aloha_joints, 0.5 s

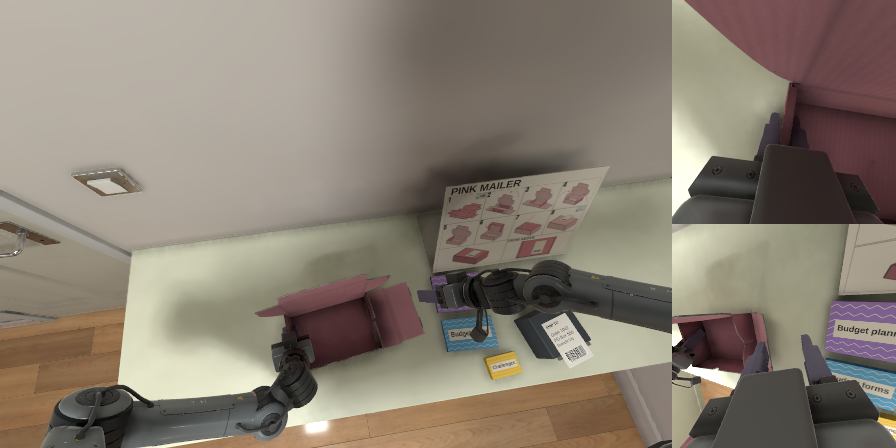R joints 32 75 -85 117 -22 -17 103, 303 -277 133, 23 37 -90, 11 -93 -36, 48. L joints 31 26 -118 94 46 -72 73, 293 99 27, 57 9 -82, 6 -100 -7, 16. Torso joints 719. Base. Head -12 68. Camera 216 -12 928, 37 -8 -92, -21 -98 0
[0.538, 0.453, -2.054, 1.636, 0.797, -1.256, 1.280, 0.17, 0.553, 1.318, -1.481, 2.042, -0.385, -0.299, 1.803, 0.51, 0.719, 0.000, 0.000, 0.000, -0.208, 1.179]

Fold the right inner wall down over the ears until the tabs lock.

[0.537, 0.440, -2.064, 1.607, 0.803, -1.260, 1.281, 0.15, 0.545, 1.271, -1.483, 1.958, -0.377, -0.259, 1.765, 0.51, 0.719, 0.000, 0.000, 0.000, -0.209, 1.179]
